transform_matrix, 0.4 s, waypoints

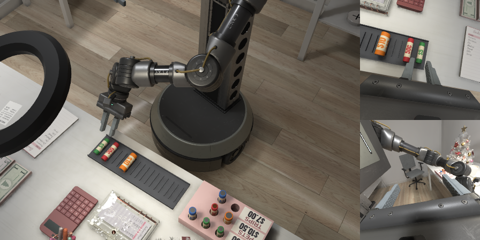R 315 -62 367, -3 99 -10, 100 4 5, 110. L 627 102 62, 58 12 -81, 20 -98 -1, 29. Camera 993 811 1209, -41 -40 -82, -70 71 0
right matrix: -0.052 0.998 -0.032 0.315 0.103 0.037 0.994 -0.062 0.993 0.048 -0.104 0.367; gripper: 0.110
left matrix: 0.791 0.201 0.578 0.627 0.159 -0.980 0.123 0.102 0.591 -0.006 -0.807 0.062; gripper: 0.029

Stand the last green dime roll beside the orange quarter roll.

left matrix: 0.793 0.209 0.572 0.652 0.169 -0.978 0.123 0.106 0.585 -0.001 -0.811 0.026
